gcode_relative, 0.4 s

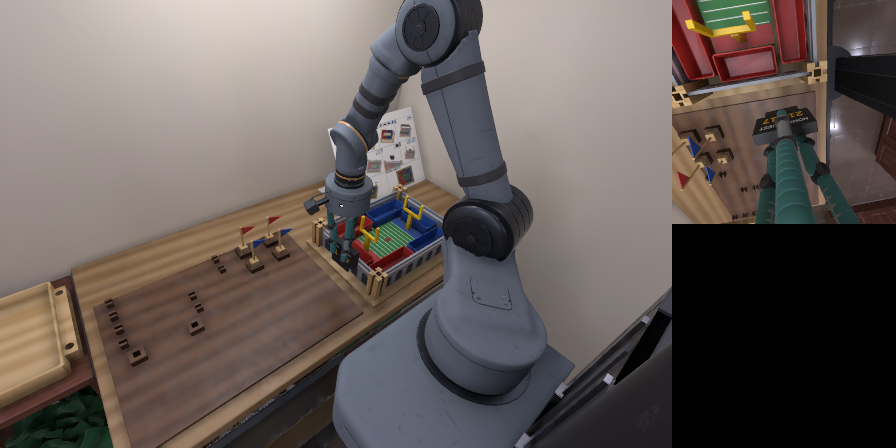R 431 -79 155, 0 0 -100, -83 -56 0, 29. Base. Camera -5 326 719, 59 -51 -63, -61 -79 6

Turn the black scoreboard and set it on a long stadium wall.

G91 G1 X51.2 Y-70.3 Z45.4 A0.4 B0.0 C25.0 S21.4
